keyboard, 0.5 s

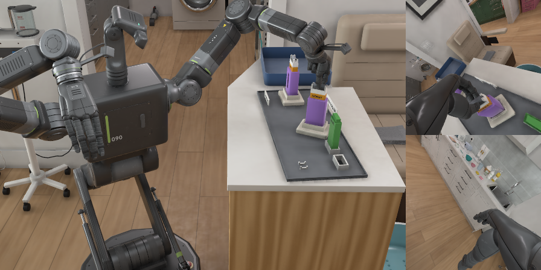R -271 555 900, 0 100 0, 44 0 -90, 96, tips 15 -12 123, 21 106 124, 4 106 125, -13 107 122, -28 104 102. L 378 667 1407, 0 100 0, -49 0 -87, 8, tips 15 -36 124, 23 -59 125, 6 -59 125, -10 -42 56, -22 -41 51. Base. Camera 862, -1 52 85, 100 3 0

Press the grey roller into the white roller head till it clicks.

R> a1 L> a1 f13 s1 x8 thumb 0 -2 -1 index 0 2 -1 middle 0 1 -1
